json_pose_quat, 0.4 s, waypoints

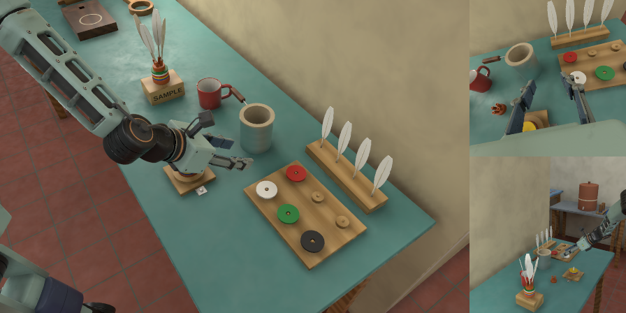R 464 406 100, 59 50 -64, 65 -76 0, 63. Base. Camera 504 -118 693, -5 65 -75, 100 7 0
{"arm": {"position": [0.464, 0.406, 0.100], "rotation": [0.148, -0.849, -0.312, -0.400], "gripper": 0.063}, "base": [0.000, 0.000, 0.000]}

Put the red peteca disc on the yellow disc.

{"arm": {"position": [0.585, 0.407, 0.078], "rotation": [0.111, -0.871, -0.242, -0.413]}}
